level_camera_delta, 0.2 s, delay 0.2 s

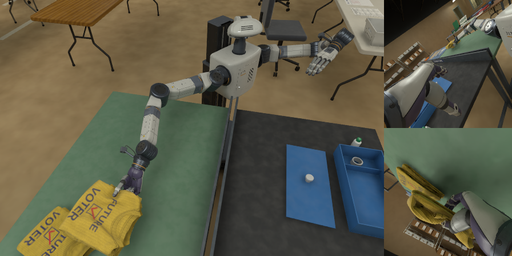R -295 862 477, -39 -27 -88, -10 96 -25, 31, tips 15 30 124, 24 76 126, 7 76 125, -10 42 59, -22 40 53. L 625 721 1114, -29 92 -25, 71 39 58, 96, tips 15 12 123, 21 -105 124, 4 -106 125, -13 -107 122, -27 -101 104. Camera 1769, 0 71 70, 100 0 0

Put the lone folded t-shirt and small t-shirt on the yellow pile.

R462500506499506501485t501506499i500496499m500496499r500500500l500500500 L500500500t500500500i500500500m500500500r500500500l499497499
